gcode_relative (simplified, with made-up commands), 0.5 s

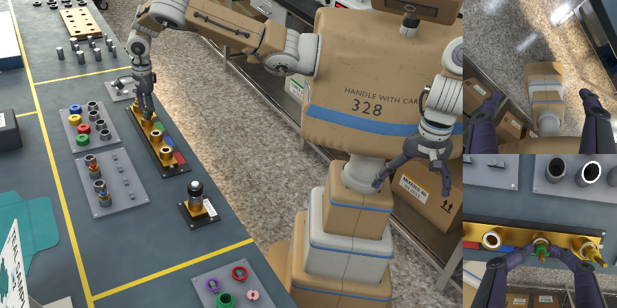R -61 -693 65, 0 0 -100, -77 -64 0, 23, tips 0 -17 146, 0 22 147. L 282 31 192, 0 0 -100, 0 -100 0, 126, tips 0 75 146, 0 -74 147. Base. Camera 1032 -276 828, -77 -10 -63, -15 99 4

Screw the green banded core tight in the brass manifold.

T1 G91 G1 X-0.8 Y-0.8 Z0.3 A0.1 B0.0 C-61.7 S2.5
T1 M100 (thumb) 0.0 9.6 -5.0
T1 M100 (index) 0.0 -21.9 -6.8
